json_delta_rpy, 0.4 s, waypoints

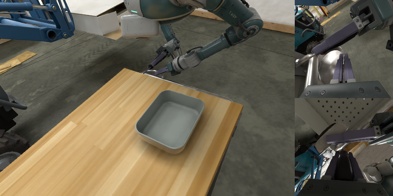R 64 -44 901, 92 39 0, -27 62 74, 30. L 34 -38 844, 31 -76 -58, -93 -12 -35, 4. Camera 419 609 1395, -30 -66 -69, -84 53 -14

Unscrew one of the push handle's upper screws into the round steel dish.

{"right": {"position": {"x": -1.6, "y": -0.3, "z": -1.4}, "rotation": {"roll": 47.9, "pitch": 18.2, "yaw": 8.1}, "grip": 0.00}, "left": {"position": {"x": -0.2, "y": -0.1, "z": 0.6}, "rotation": {"roll": -0.5, "pitch": 0.1, "yaw": 0.3}, "grip": 0.00}}
